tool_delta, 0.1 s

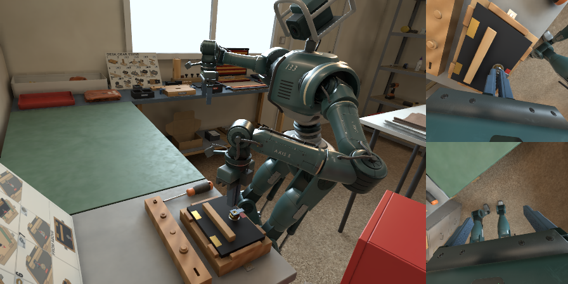R -7 323 1133, 0 100 0, -19 0 98, 110. L 89 467 604, 0 100 0, 67 0 74, 7. Base. Camera 1376, 3 43 90, 100 -7 0

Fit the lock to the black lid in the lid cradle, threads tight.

R500500500 L491504508500500485493 B500500500
